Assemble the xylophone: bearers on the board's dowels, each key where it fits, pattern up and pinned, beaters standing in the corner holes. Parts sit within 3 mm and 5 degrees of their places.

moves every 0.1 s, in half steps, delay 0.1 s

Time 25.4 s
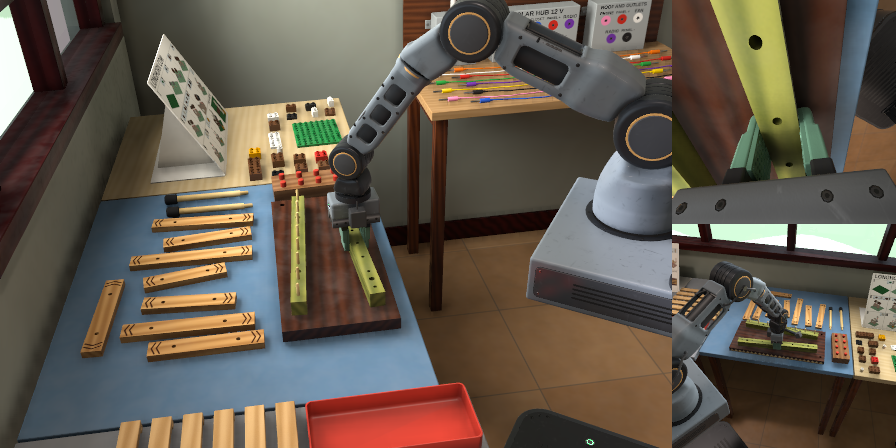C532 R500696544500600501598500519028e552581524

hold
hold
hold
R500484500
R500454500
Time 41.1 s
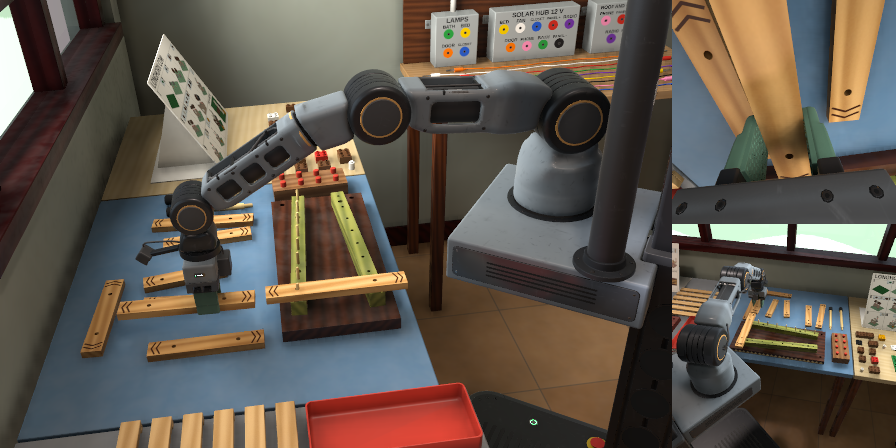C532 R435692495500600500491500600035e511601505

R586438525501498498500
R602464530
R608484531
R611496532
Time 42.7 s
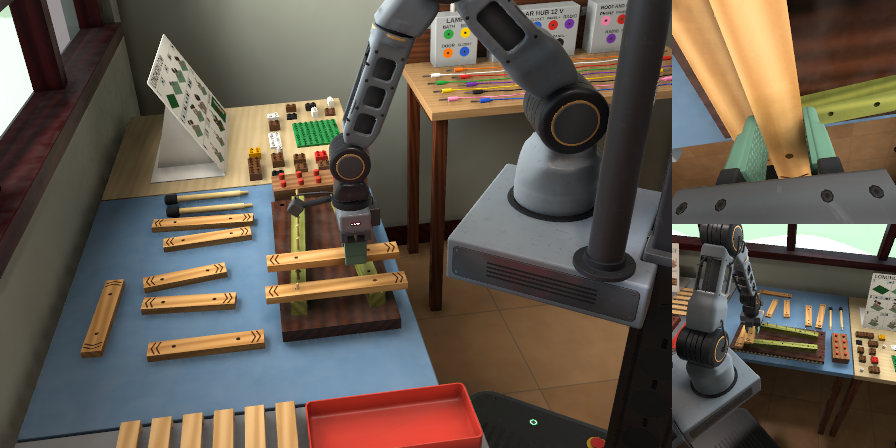C532 R500681513500600500488500599035e537555514

hold
R499502502
R499506502499500502500
R500512500
R500516500
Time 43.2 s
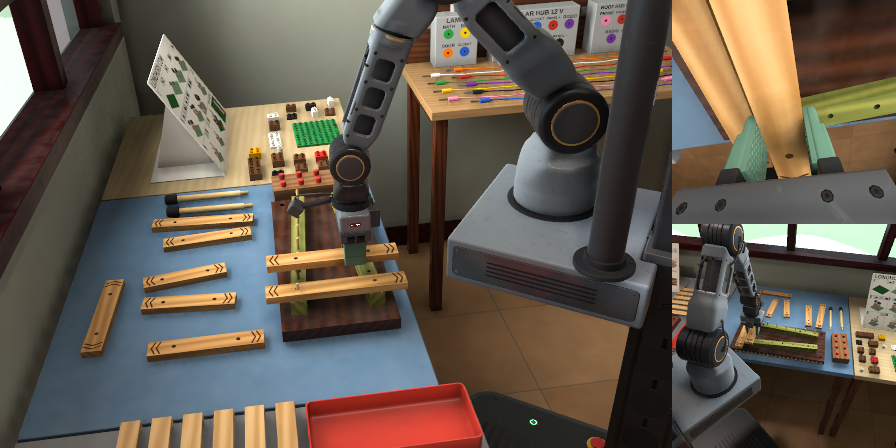C532 R500682513500600500488500599035e537555514

R500522500
R500528500
R500528500
R500524500
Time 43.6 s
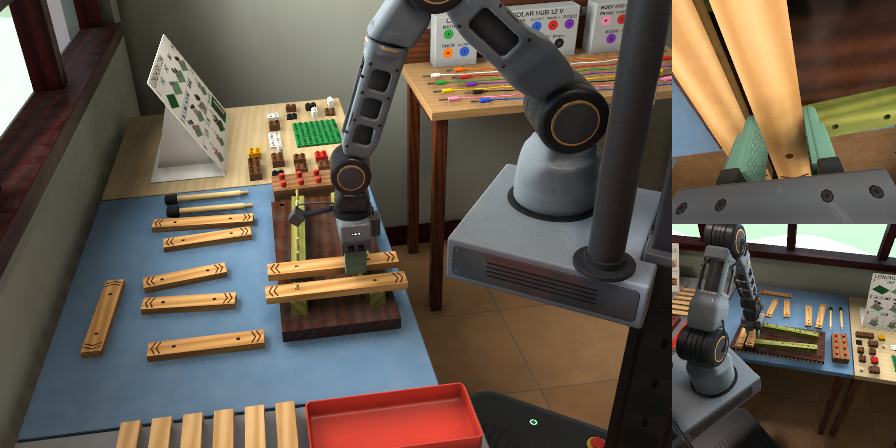C532 R500687513500600500488500599035e533558514

R500514500
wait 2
R500500500500500500510
R500500500500500500504
R500496500
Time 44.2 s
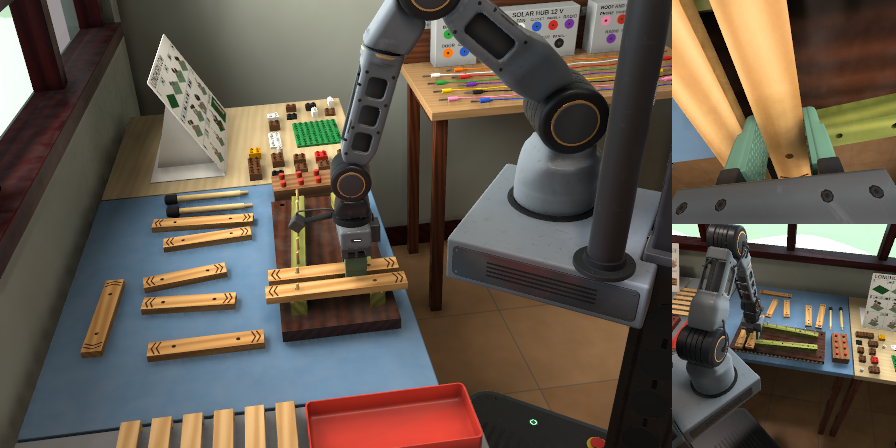C532 R500690513500600500488500599035e531561514

R500476500
R495454505
R469456531
R440472560500502500500
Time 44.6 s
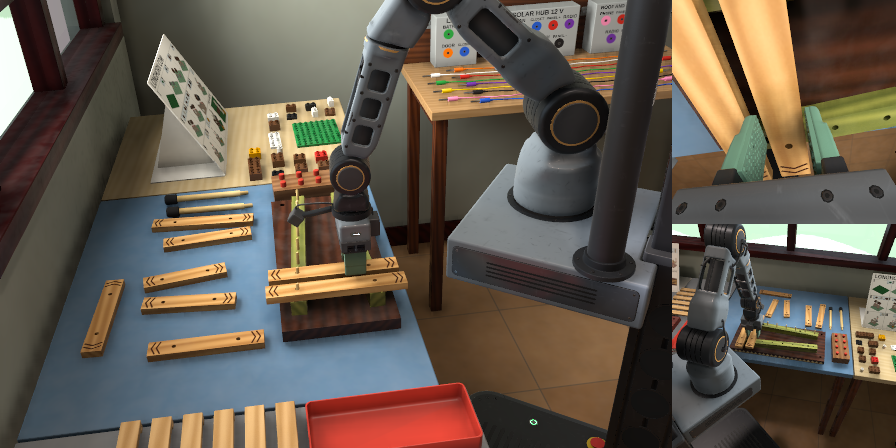C532 R500685513500600500488500599039e534557514

R425488579500504500500
R422492580
R422496580500502500500
R420498580500502500500
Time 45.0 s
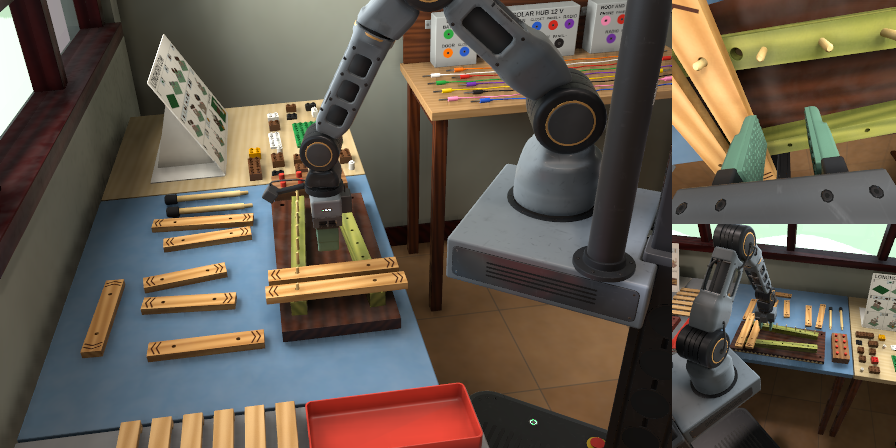C532 R486681528500600500490500600039e532560522

R422498580500504500500
R422498580
R423500579502502501500
R421502578502502501500
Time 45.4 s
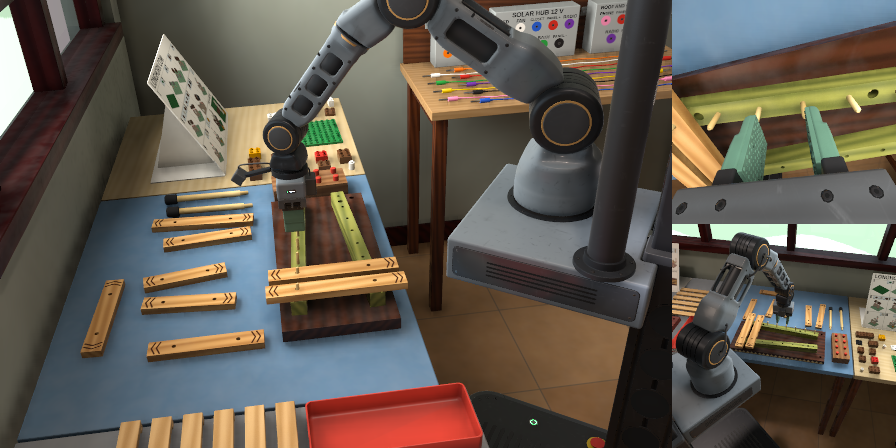C532 R469681544500600499492501600039e526569531

R423506579502504501500
R425516577
R435544565499502502500
R449568550499504502500
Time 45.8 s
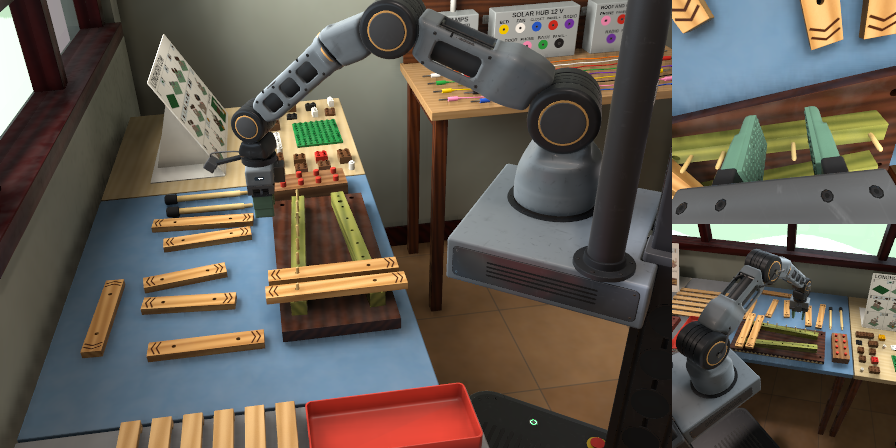C532 R453682561501600500494500600039e519585539

R469574529
R486560513
R498536501
hold
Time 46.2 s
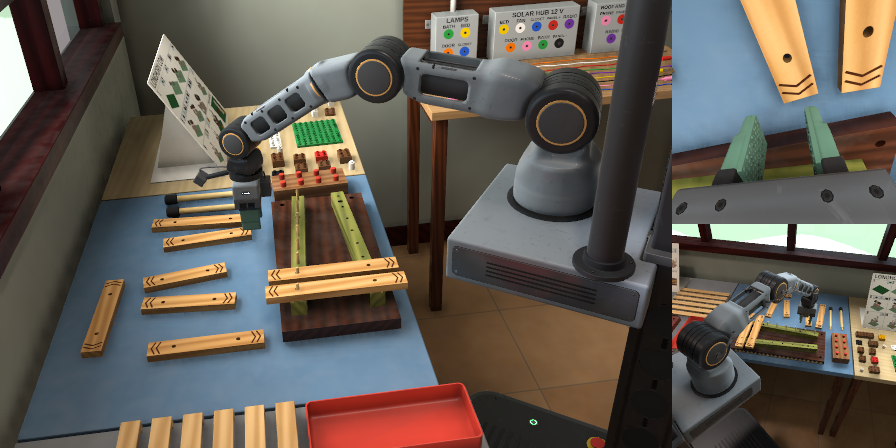C532 R446696568500600500496501600039e515604543

hold
R498500499
hold
R500500500
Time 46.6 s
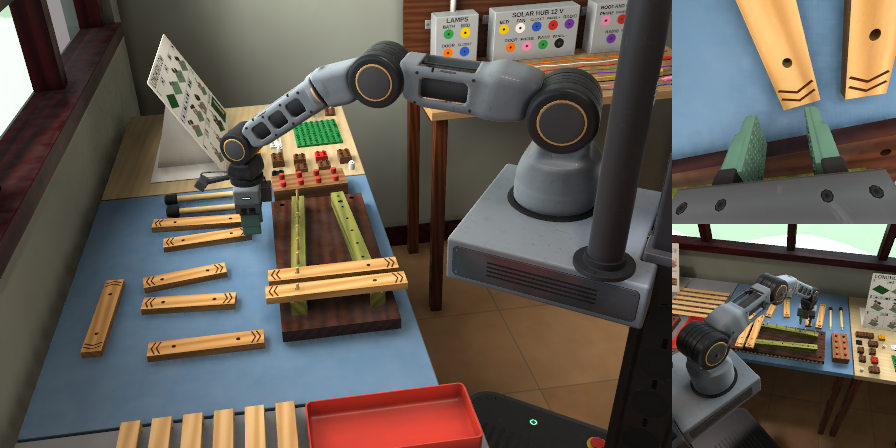C532 R446698568500600500496500600039e515605543

B501500500
B509500500
B523500500
B539500500
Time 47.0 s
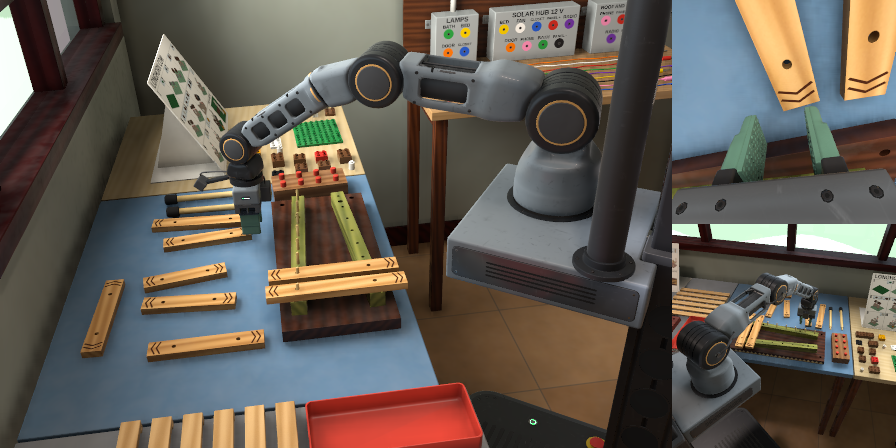C532 R445697568500600500496500600039e514605543

B550500500
B555500501
B554500501
B548500501
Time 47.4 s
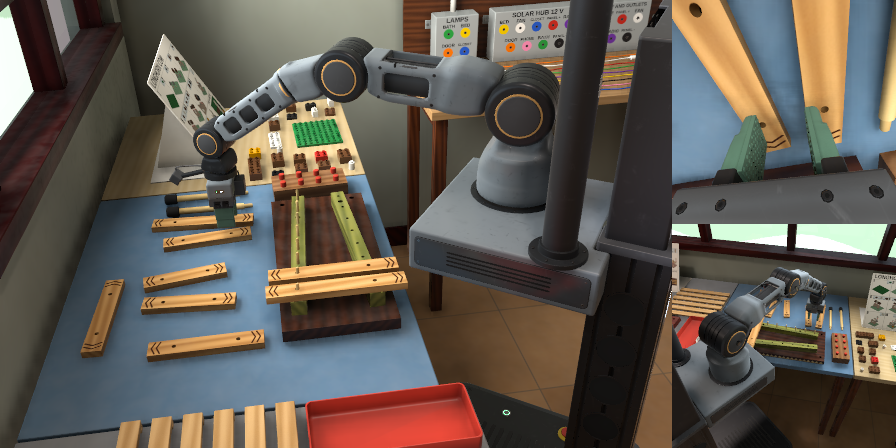C532 R429698578500600500496500600039e498605553

B536500500
B520500500
hold
hold
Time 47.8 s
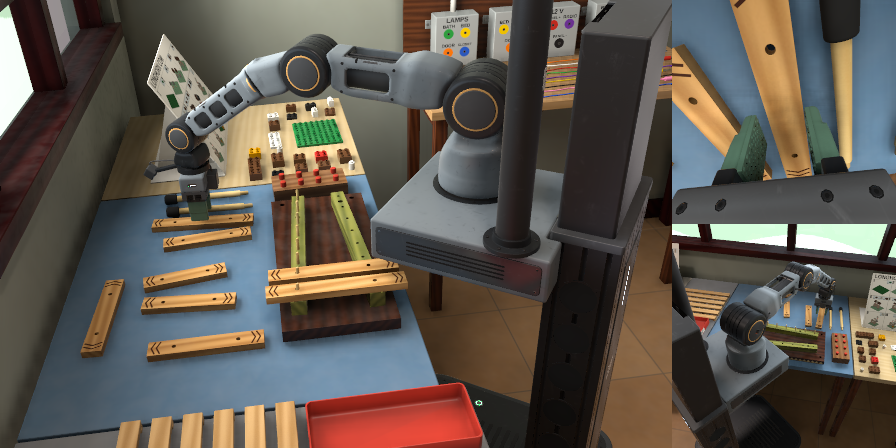C532 R415698586500600500496500600039e484605561

hold
hold
R499518502500500500507
R499532502
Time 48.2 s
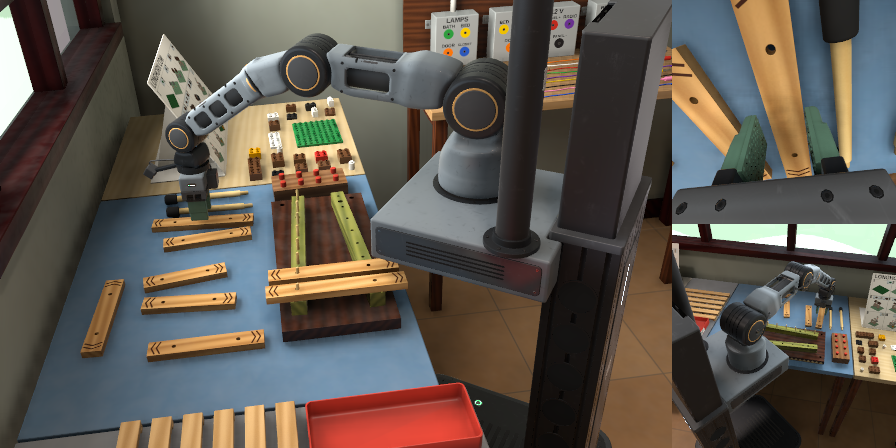C532 R415698586500600500496500600039e484605561

R499538504
R499528502
R500516500
hold
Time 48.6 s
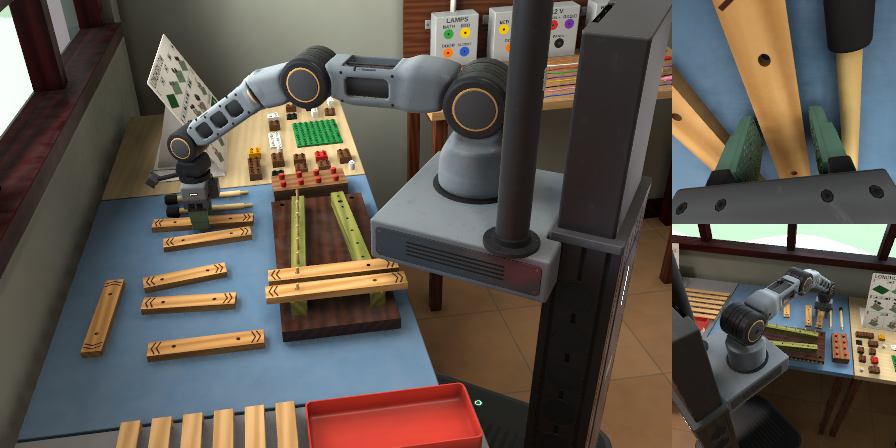C532 R415704586500600500496500600046e484611561

R500500500
hold
R500500500500500500460
R500500500500500500460
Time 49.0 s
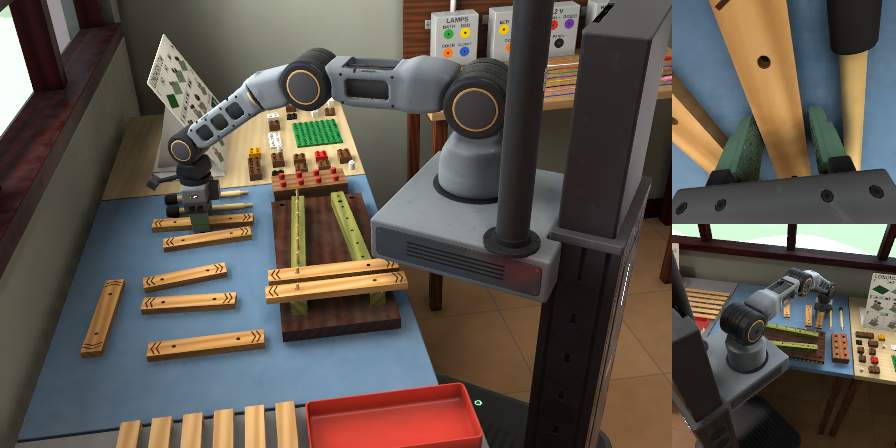C532 R415705586500600500496500600046e484612561

R500500500500500500460
hold
R500500500500500500460
hold
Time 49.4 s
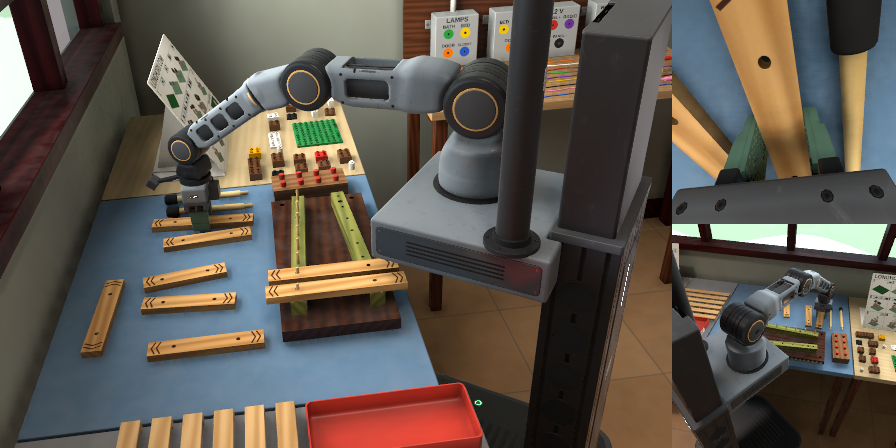C532 R415705586500600500496500600035e484612561

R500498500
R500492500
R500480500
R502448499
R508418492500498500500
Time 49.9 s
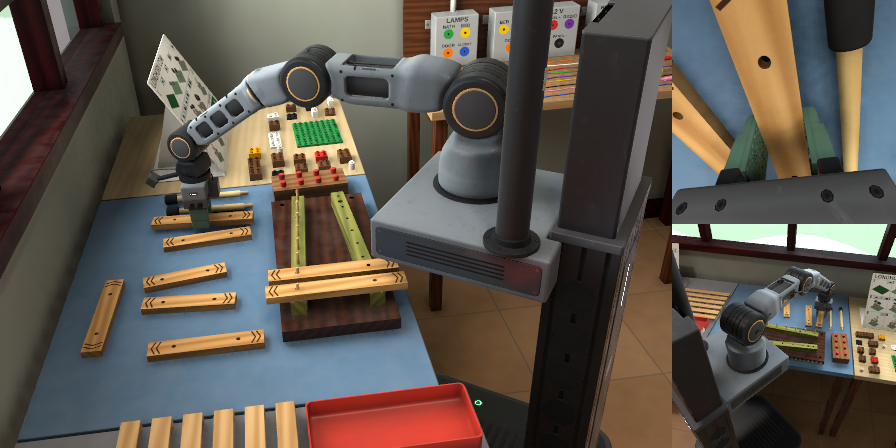C532 R415702586500600500496500600035e484610561

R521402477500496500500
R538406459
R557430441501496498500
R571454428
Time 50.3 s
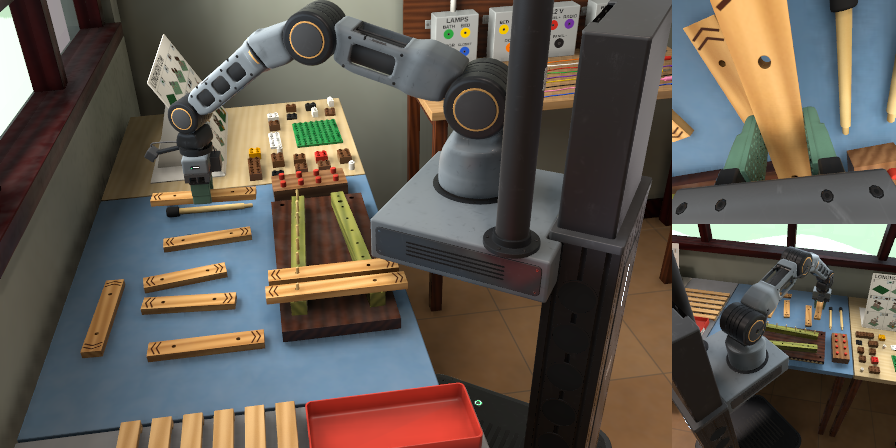C532 R420683580499600500494500600036e487590558

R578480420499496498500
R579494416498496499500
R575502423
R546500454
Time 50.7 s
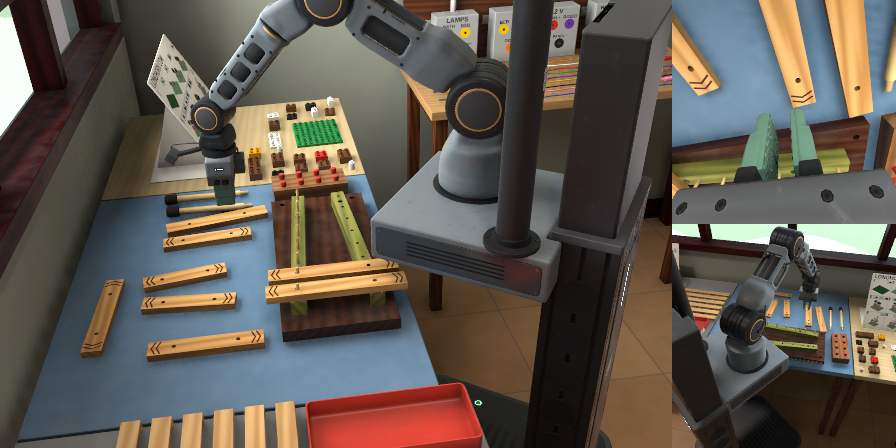C532 R436679564499600500491500600011e495571550

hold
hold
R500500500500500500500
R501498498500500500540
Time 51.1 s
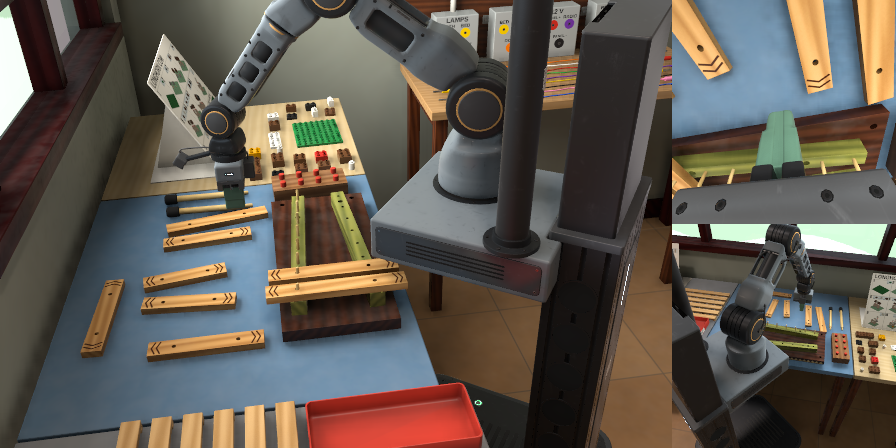C532 R440679560500600500491500600000e497567547

R500500500500500500540
R499500502500500500540
R500500500500500500540
R500500500500500500538
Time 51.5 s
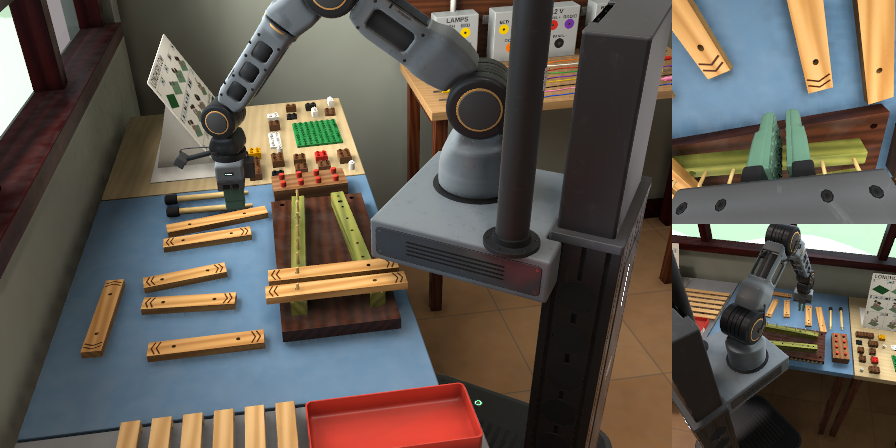C532 R440679560500600500491500600008e497566547

hold
hold
hold
hold
